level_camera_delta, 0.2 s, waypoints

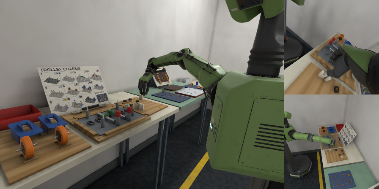R 32 252 982, -6 100 -6, -53 -9 -85, 25, tips 15 27 124, 23 67 125, 6 67 126, -10 40 66. Base. Camera 383, 2 26 97, 100 -6 0

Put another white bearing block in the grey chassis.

R499500500500500500501t500500500i500501500m500500500r500501499 B500500524
